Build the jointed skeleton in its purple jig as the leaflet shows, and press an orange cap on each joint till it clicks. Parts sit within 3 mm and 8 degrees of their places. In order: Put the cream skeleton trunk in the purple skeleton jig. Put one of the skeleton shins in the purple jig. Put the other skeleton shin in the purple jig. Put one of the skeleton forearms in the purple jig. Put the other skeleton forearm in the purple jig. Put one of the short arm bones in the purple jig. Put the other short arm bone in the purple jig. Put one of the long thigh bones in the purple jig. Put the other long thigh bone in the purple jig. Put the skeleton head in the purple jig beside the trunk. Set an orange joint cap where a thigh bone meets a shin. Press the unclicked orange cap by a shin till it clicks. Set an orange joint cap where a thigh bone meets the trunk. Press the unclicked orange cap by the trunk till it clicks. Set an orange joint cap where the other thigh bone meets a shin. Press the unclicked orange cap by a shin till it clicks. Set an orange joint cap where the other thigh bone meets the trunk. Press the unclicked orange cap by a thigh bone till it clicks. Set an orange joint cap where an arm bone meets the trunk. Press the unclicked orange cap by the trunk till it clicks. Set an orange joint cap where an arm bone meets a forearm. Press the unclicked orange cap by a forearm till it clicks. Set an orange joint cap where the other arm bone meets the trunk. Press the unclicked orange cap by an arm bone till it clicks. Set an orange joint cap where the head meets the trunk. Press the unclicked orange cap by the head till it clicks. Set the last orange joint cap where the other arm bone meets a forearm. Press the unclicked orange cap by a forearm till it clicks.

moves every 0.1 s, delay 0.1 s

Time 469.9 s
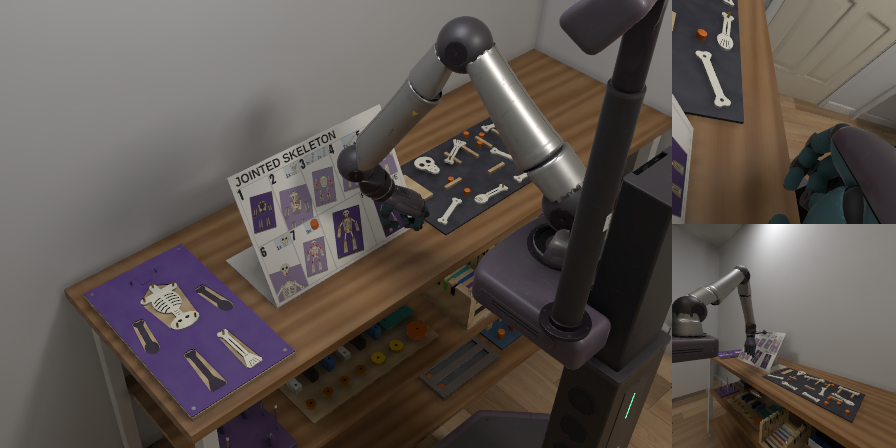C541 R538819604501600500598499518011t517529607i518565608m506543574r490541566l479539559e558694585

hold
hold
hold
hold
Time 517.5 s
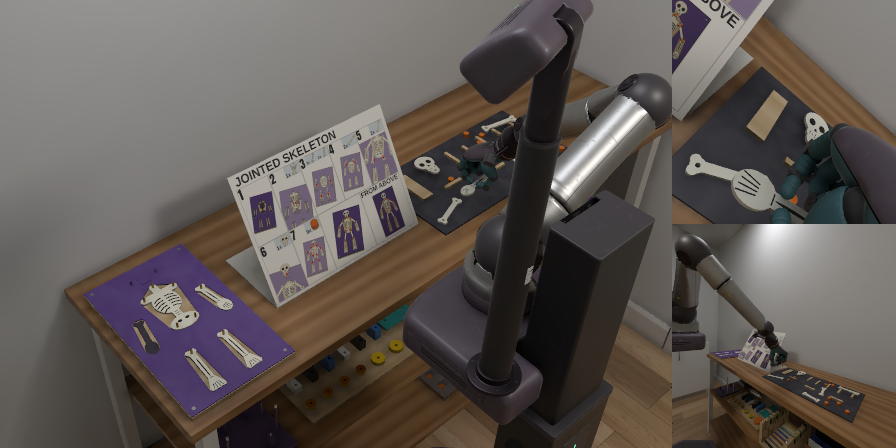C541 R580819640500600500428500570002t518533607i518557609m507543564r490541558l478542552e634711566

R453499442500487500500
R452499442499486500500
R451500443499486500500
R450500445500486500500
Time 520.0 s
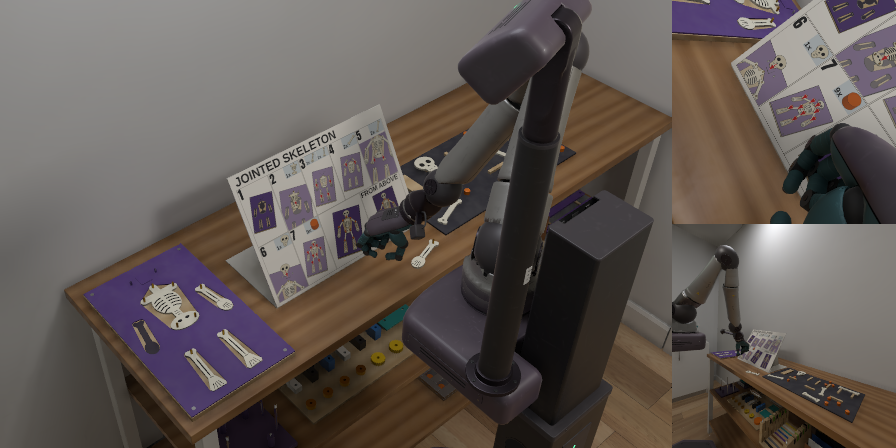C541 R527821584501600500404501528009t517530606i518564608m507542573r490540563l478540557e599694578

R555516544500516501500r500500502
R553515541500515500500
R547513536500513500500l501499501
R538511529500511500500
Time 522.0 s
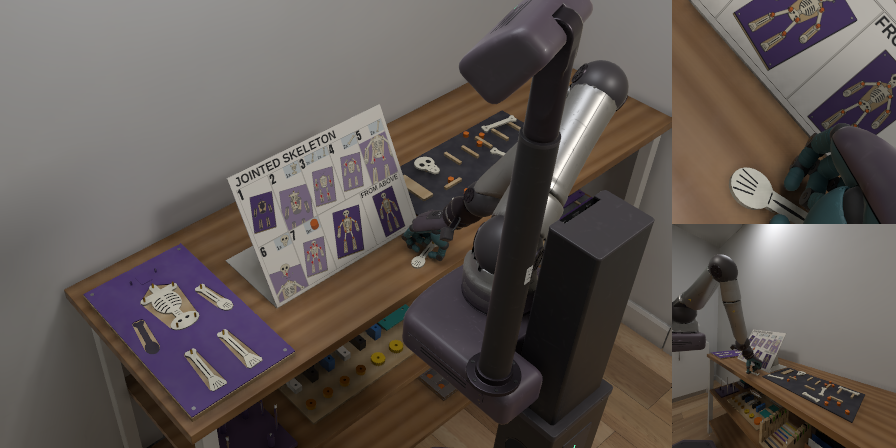C541 R551842607500600500416500554011t517528606i518565608m507543575r490540566l479539560e620715583

hold
hold
Rt500505500i500495500
hold
Ri500495500
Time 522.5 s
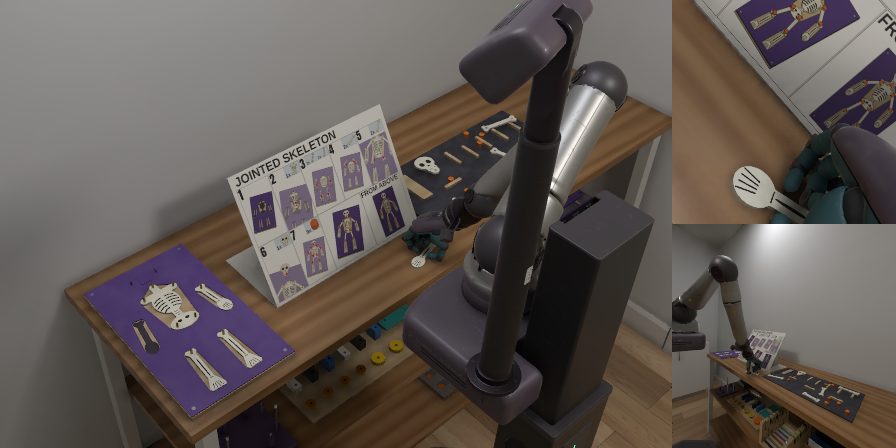C541 R551842607500600500416500554008t517530607i518563608m507543575r490540566l479539560e620715583

Rt500502500i500495500
Ri501495500
Rt500502500i501495500
Rt500499499i500499499
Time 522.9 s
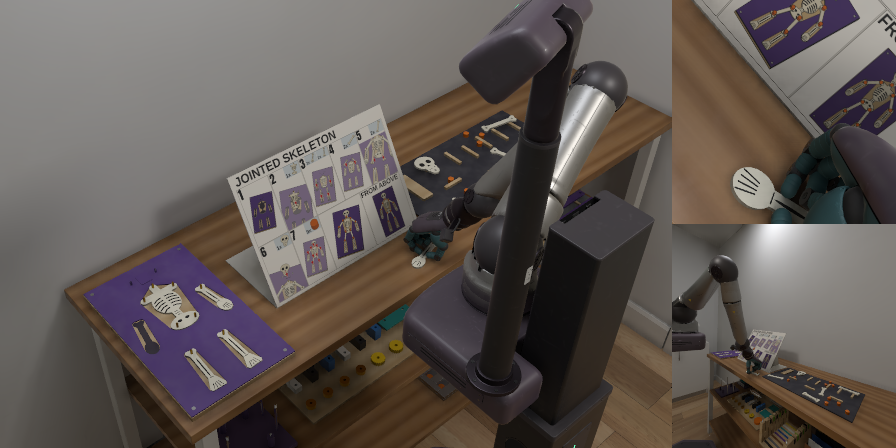C541 R551842607500600500416500554003t517533607i518558609m507543575r490540566l479539560e620715583

Rt500502498i500497497m500500498r500500498l500500498
R500499499t501503498m500500497r500500497l500500497
R500493499t501505498i501495498m500500497
R499485499t501505498m500500497r500500497l501500497
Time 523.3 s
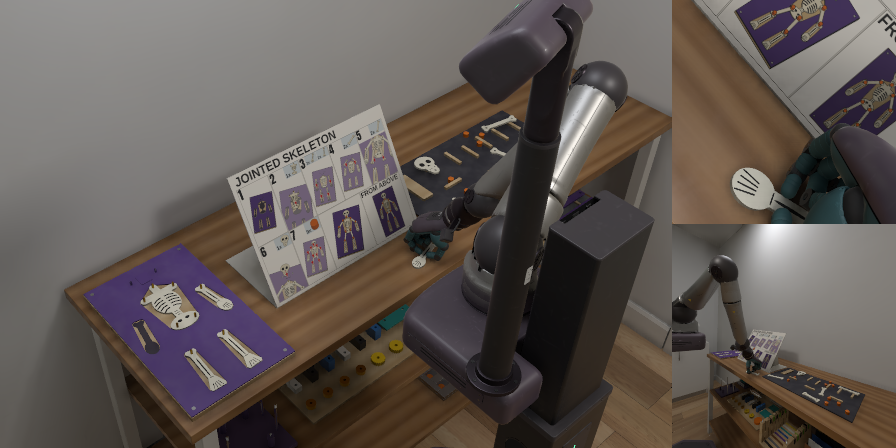C541 R551842607500600500416500554002t518533606i518558608m507543572r490540564l479539558e620715583

R498473498i501494497m500500497r500500497
R496463497500498500500i501494497m500500497l501501498
R490453490500495500500t500506497m500500497r500500497l500501498
R481449482500492500500
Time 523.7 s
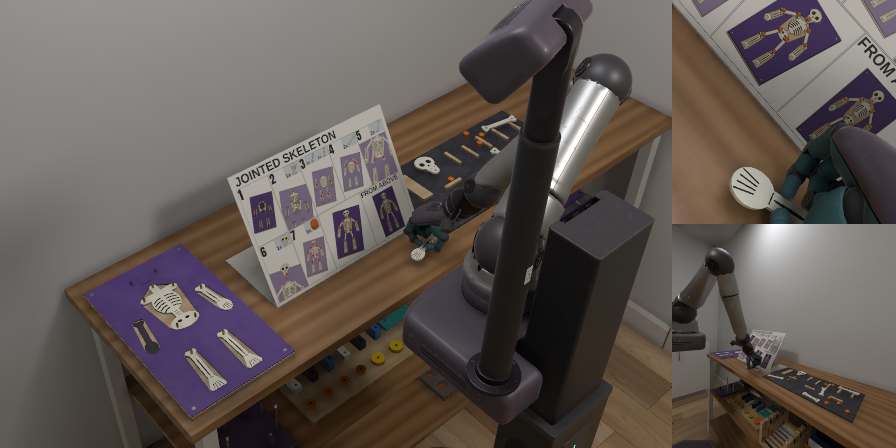C541 R550834607500600500415500553002t518533607i518557608m507543569r491540561l479540555e619709579

R468456470500489500500m500500497r500500497l500500498
R457469461500487500500
R449483454500486500500m500500497r499501498l500501498
R446492451500486500500
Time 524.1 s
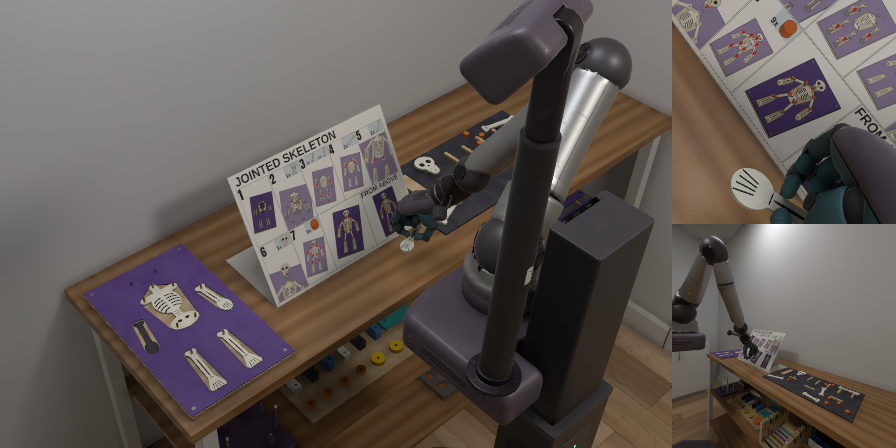C541 R540821597501600500409500543002t518533607i518557608m507543565r491540558l479540553e614697572

R445497450500486500500
R444499449500486500500m500501499r500501499l500501499
R443500450500486500500e431492513
R442500452500486500500
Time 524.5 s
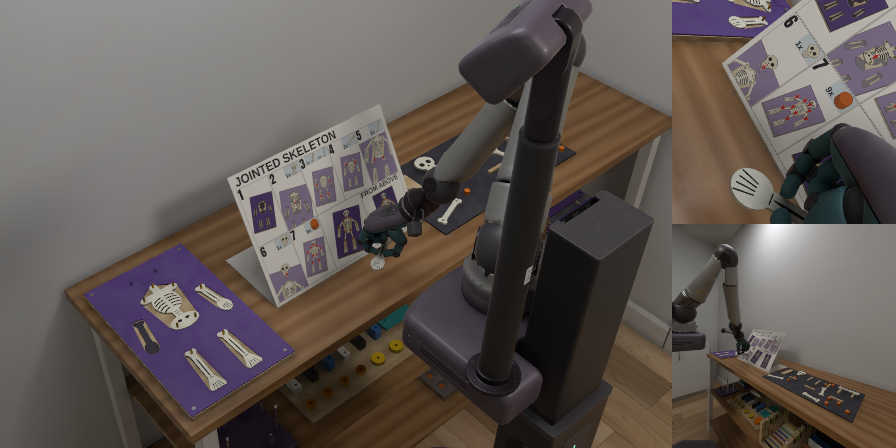C541 R522819582501600500404501528003t518533607i518557608m507544563r490541557l478541551e595691577

R441500455500486500500m500501499r500502499
R439499458500486500500
R437499461500486500500
R434499464500486501500
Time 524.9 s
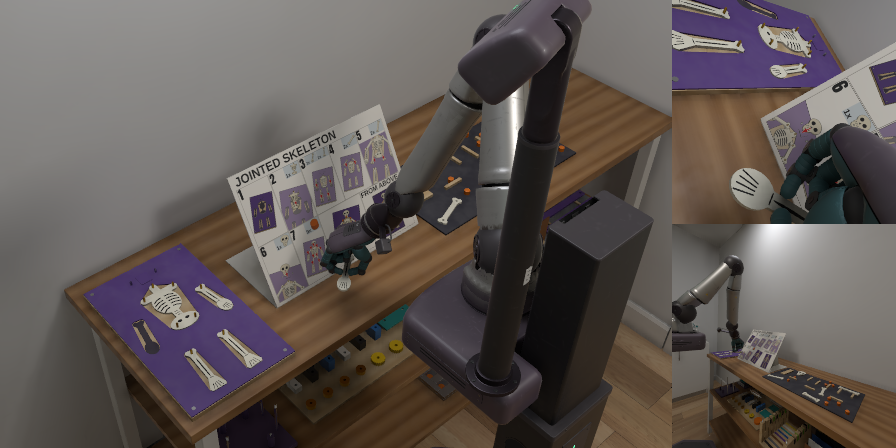C541 R503820568501600501401501513003t518533607i518557608m507545562r490543556l478542551e572690578

R433500467500486501500
R432500469499486501500
R431499473500486500500
R430499476500486500500
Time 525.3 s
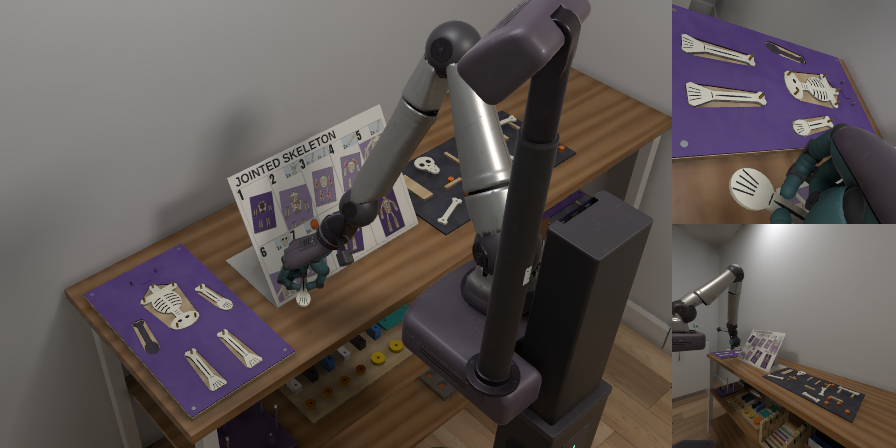C541 R481820557501600500400501497003t518533607i518557608m507545562r490543556l478542551e551691575

R429499478500486500500
R428499481500486501500
R428499484500486501500
R428499487500486501500
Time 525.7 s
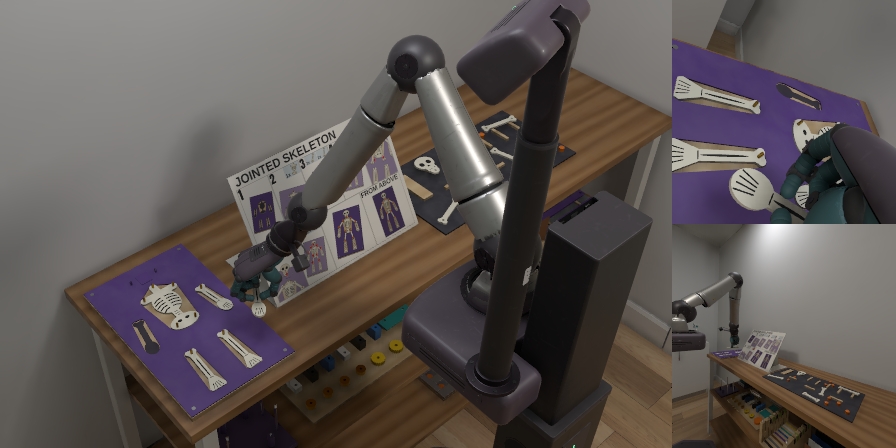C541 R457820550501600500402501481003t518533607i518557608m507545562r490543556l478542551e535695571

R428500488500487501500
R428500488500487501500
R428500488500486501500e458538491
R428500489500486500500
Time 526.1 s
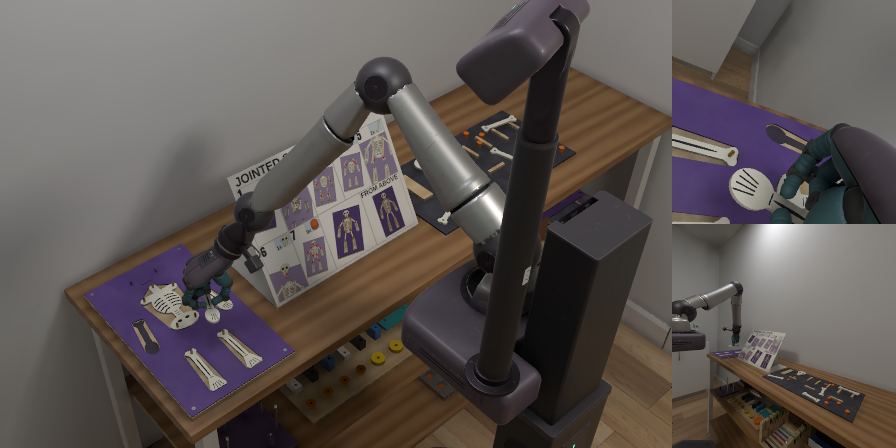C541 R434820546501600500406501466003t518533607i518557608m507545562r490543556l478542551e522705569

R430505489500487500500
R434511490500488501500
R447521492500491501500
R462528495500494501500
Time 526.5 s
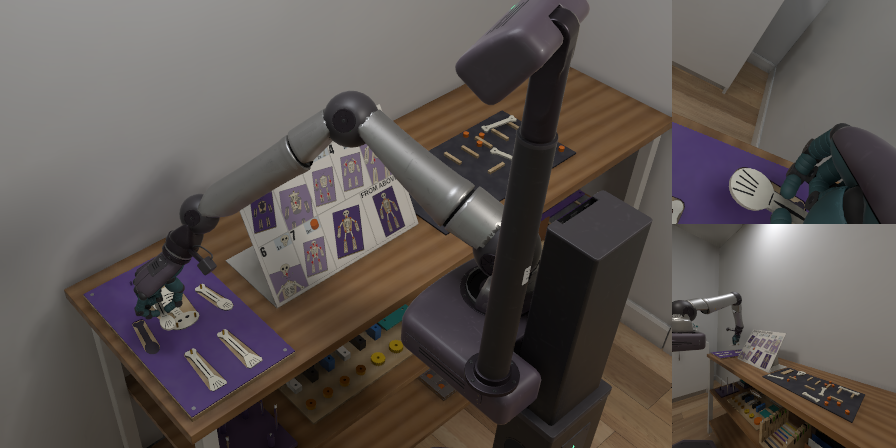C541 R411822543501600500412501453003t518533607i518557608m507545562r490543556l478542551e508719564

R479529497500496501500
R491525499
R497516500
hold
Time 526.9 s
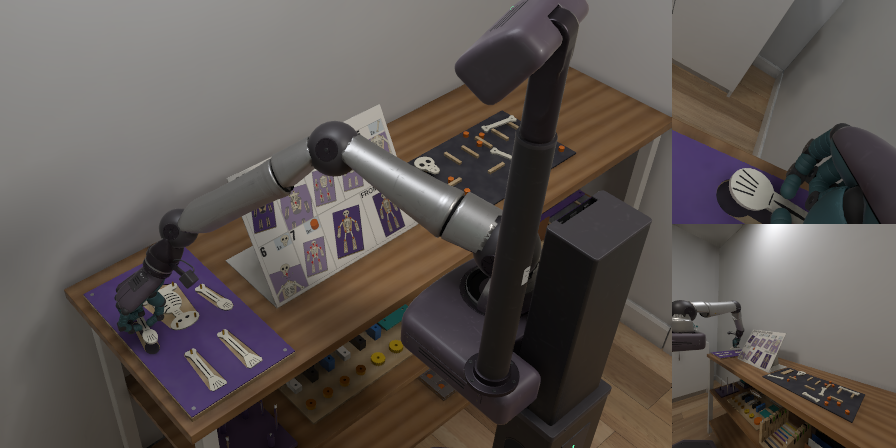C541 R403831542501600500414501449003t518533607i518557608m507545562r490543556l478542551e501733562

hold
hold
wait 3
R503498500
hold
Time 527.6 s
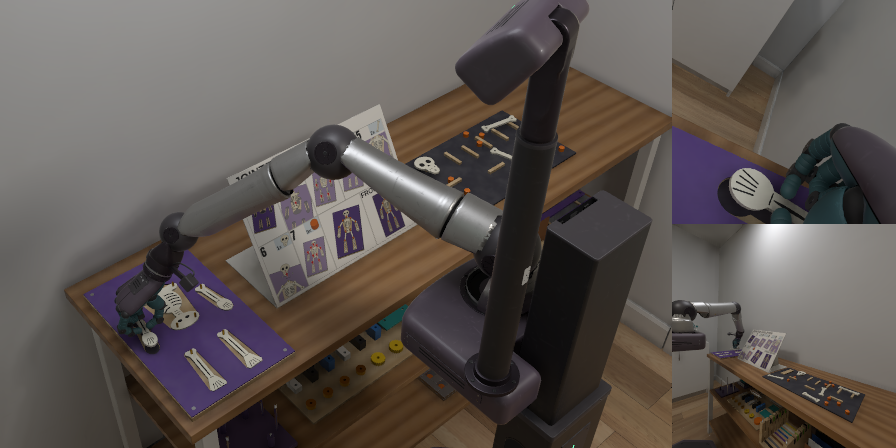C541 R403833542501600500414501449003t518533607i518557608m507545562r490543556l478542551e500735562

hold
hold
R502499500
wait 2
R501502500499500500500
R501506500498500499500
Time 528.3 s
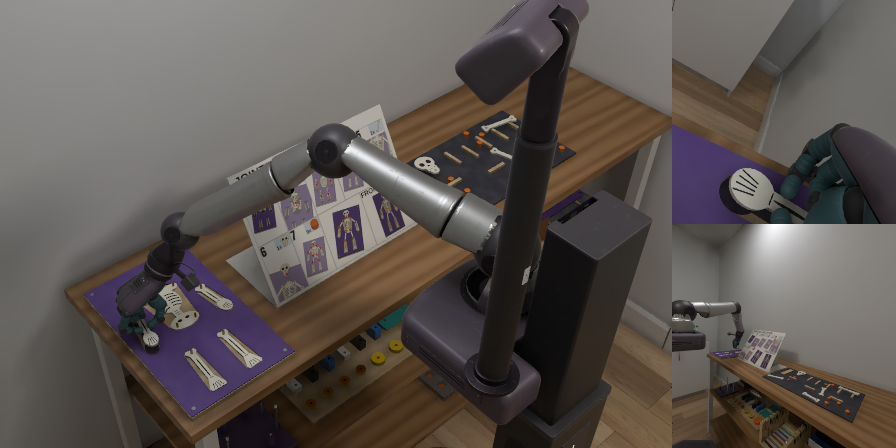C541 R403833542501600500414501449003t518533607i518557608m507545562r490543556l478542551e500735562

R501510500497500499500
R501512500496500499500
R501511500
R501508500
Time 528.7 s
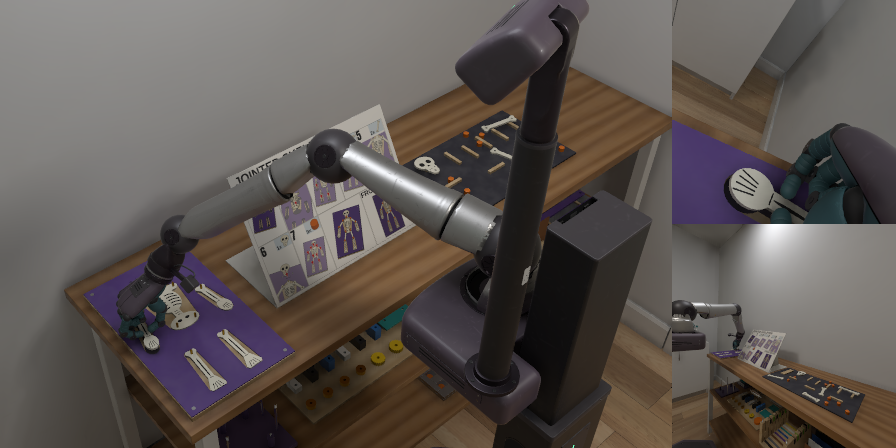C541 R403836542502600497414500449003t518533607i518557608m507545562r490543556l478542551e500738563

hold
hold
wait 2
R502500500
R502501500500500499500
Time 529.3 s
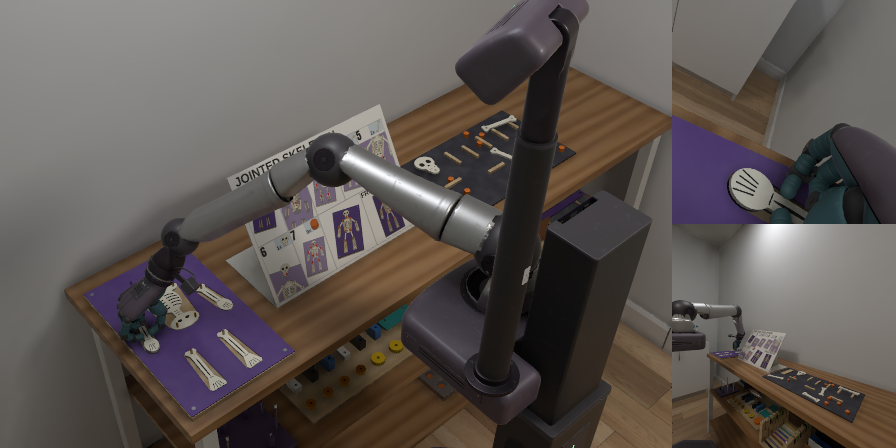C541 R403838542502600496414500449003t518533607i518557608m507545562r490543556l478542551e500741563

R502502500
R501502500
hold
hold
